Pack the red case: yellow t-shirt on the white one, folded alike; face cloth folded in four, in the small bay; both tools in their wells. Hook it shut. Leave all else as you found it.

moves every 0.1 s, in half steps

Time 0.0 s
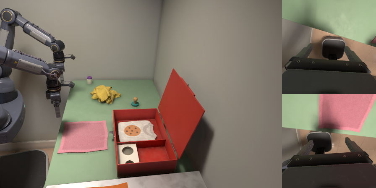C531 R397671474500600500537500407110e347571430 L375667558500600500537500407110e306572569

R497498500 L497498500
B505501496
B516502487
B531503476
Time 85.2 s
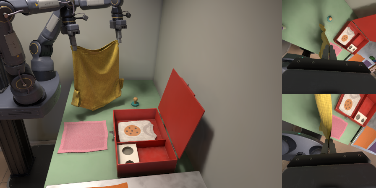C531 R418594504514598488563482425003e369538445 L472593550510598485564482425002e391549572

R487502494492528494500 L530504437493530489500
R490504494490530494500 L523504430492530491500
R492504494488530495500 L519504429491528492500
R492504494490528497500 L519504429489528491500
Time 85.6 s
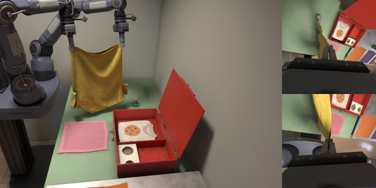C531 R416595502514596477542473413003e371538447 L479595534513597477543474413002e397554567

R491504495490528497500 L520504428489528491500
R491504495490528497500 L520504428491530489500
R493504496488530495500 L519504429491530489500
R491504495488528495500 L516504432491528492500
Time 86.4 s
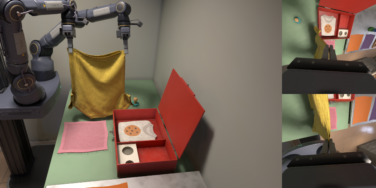C531 R414597501510593463514462408003e375538451 L485596513513592464513463408002e407565557

hold
hold
hold
hold
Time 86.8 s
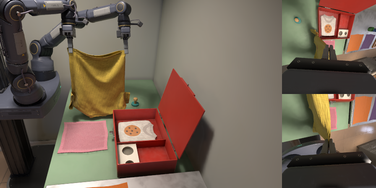C531 R414597501510593464514462408003e375538451 L486596513512593464513463408002e407565557

L495498503
R496500502
hold
L496498502
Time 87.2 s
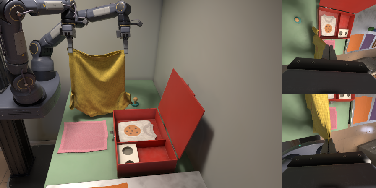C531 R414597501510593464514462408003e375538451 L485596513512593464513463408002e407565558

hold
hold
hold
hold
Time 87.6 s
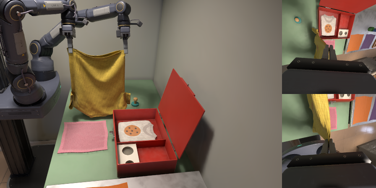C531 R414597501510593464514462408003e375538451 L485596513512593464513463408002e406564558

hold
hold
hold
hold
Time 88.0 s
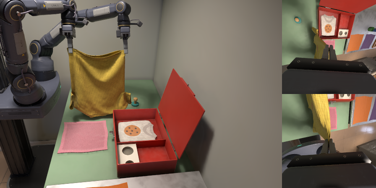C531 R414597501510593464514462408003e375538451 L485596513512593464513463408002e406564558

hold
hold
hold
hold
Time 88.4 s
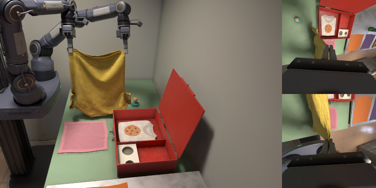C531 R414597501510593464514462408003e375538451 L485596513512593464513463408002e406564558

hold
hold
hold
hold
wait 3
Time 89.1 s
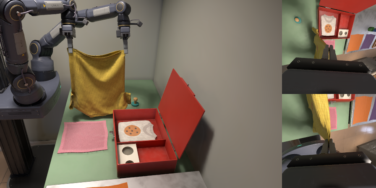C531 R414597501510593464514462408003e375538451 L485596513512593464513463408002e406564558

R494504492497500500500 L504506493496500499500
R489512482496500499500 L512514486494500498500
R487516478494500498500 L514516483494502498500
R487516478493500499500 L513514482493502499500
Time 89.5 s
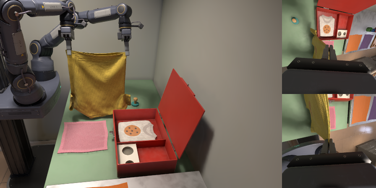C531 R412599498510591461514460409003e374538450 L487599511513591461513460409002e408567557

R490510487 L508508488
hold
hold
hold
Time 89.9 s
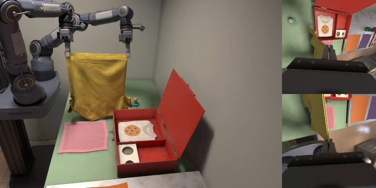C531 R412600496510591459514458410003e373538449 L489600509513590459512458410002e410569556

hold
R499498502498500499500
hold
hold
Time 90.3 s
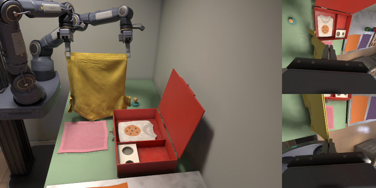C531 R412600496511590459514458411003e374538450 L489600509513590459512458410002e410569556

hold
hold
hold
hold
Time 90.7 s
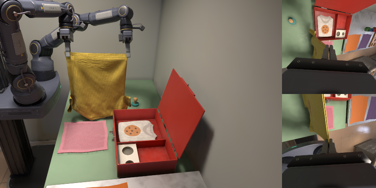C531 R412600496511590459514458411003e374538450 L489600509513590459512458410002e410569556

hold
hold
hold
hold
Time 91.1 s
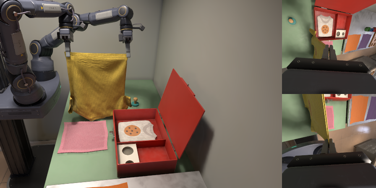C531 R412600496511590459514458411003e374538449 L489600509513590459512458410002e410569556

hold
hold
hold
hold
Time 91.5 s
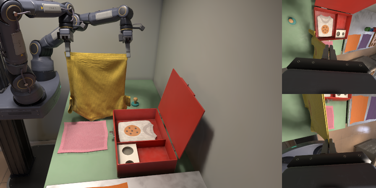C531 R412600496511590459514458411003e374538449 L489600509513590459512458410002e410569556

hold
hold
hold
hold
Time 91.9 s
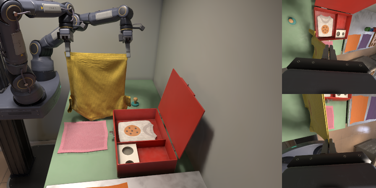C531 R412600496511590459514458411003e374538449 L489600509513590459512458410002e410569556

hold
hold
hold
hold
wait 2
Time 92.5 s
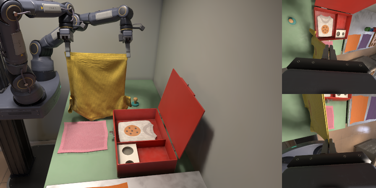C531 R412600496511590459514458411003e374538449 L489600509513590459512458410002e410569556

hold
hold
hold
hold
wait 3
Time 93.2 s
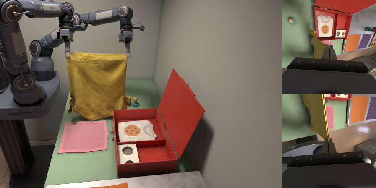C531 R412600496511590459514458411003e374538449 L489600509513590459512458410002e410569556

hold
hold
hold
hold
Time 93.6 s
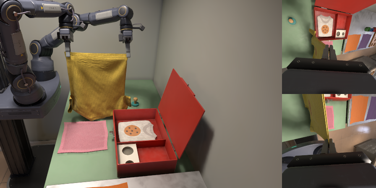C531 R412600496511590459514458411003e374538449 L489600509513590459512458410002e410569556

hold
hold
R497520503 L496520505
R495540512 L494540513
R491536542 L491538542
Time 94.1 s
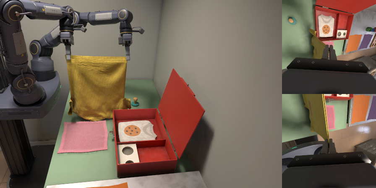C531 R412605497511590459514458411003e375538451 L489604510513591459512458410002e408566559

R486524572 L486524572
R484520586 L481516587499500502500
R483522585 L481520584
R485530566 L485530566500500503500
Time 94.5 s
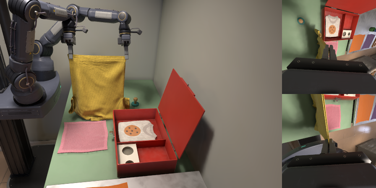C531 R409611516511590458514457411003e385538464 L485611529512590459513457410002e403559572

R489540546 L488538548
R492544538 L492544538
R492544538 L492544538
R492544538 L490542539499500502500
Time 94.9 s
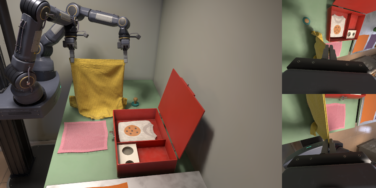C531 R407619523511590458514457411003e390540475 L484619536511591459513458410002e401558578

R490546539 L489544541
R490544539 L490546539
R491540535 L491540535
R495526522 L495524522502500501500
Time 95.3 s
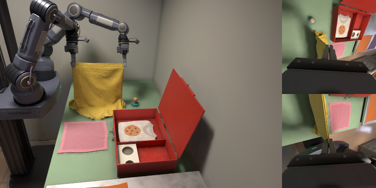C531 R406630532510590458514457411003e394543485 L482630546510590458514457411002e401559584

R496508507 L498506506
hold
hold
hold
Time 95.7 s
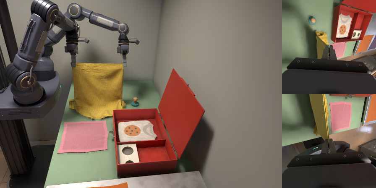C531 R406630533511590459514458411003e394543487 L482630546510591459514458410002e401559584

hold
R500498497
L500498497
hold
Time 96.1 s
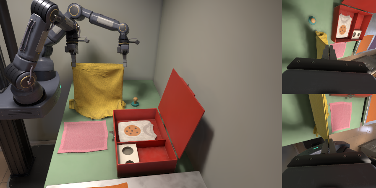C531 R406630533511591459514458411003e394543486 L482630546510591459514458410002e401559584

hold
hold
hold
hold
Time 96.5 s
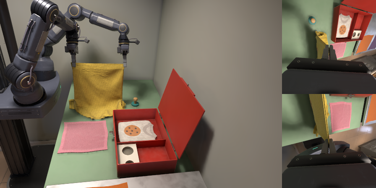C531 R406630533511590459514458411003e394543486 L482630546510591459514458410002e401560584

hold
hold
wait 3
R496520517 L494520519
R492540538503500500500 L490540539502500501500
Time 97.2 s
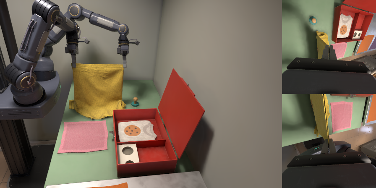C531 R406632534511591459514458410003e395544488 L482632547510591459514458410002e401560585

R490550549 L490550549
R488550548503500500500 L490550549503500500500
R489550546 L489550546503500500500
R489548543503500500500 L489546543
